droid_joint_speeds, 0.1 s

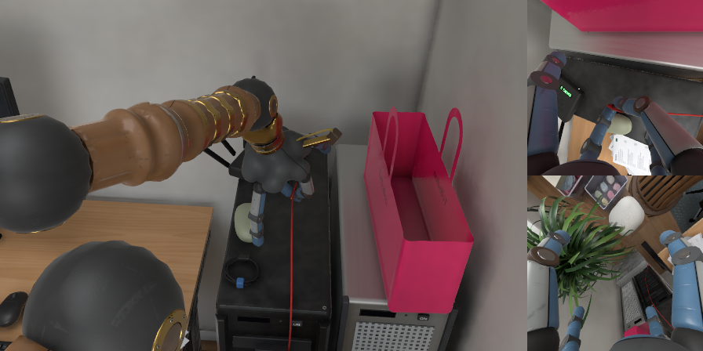R joints 22 102 -83 92 102 -96 -18, 678 9 1367, 0 0 -100, 0 100 0, 195, tips 0 -110 179, 109 0 179, 0 109 179, -109 0 179. L joints -8 103 111 84 -96 -45 69, 769 678 1202, 25 37 -90, 81 -58 -1, 0, tips 0 10 179, 116 0 177, 0 -10 180, -116 0 177. Torso joints 524. Camera 774 -173 1889, -6 79 -61, 100 8 1

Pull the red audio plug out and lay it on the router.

[0.00, 0.01, 0.01, -0.01, 0.01, -0.01, 0.00, 0.00, 0.000, 0.000, 0.000, 0.000, 0.000, 0.000, 0.000, 0.000, 0.000, 0.000, 0.000, 0.000, 0.63, -0.12, -0.04, -0.75, -0.45, -0.58, 0.38, 1.00, 0.000, 0.040, 0.030, 0.000, 0.000, 0.000, 0.000, -0.060, 0.040, 0.000, 0.000, 0.000, -0.012]
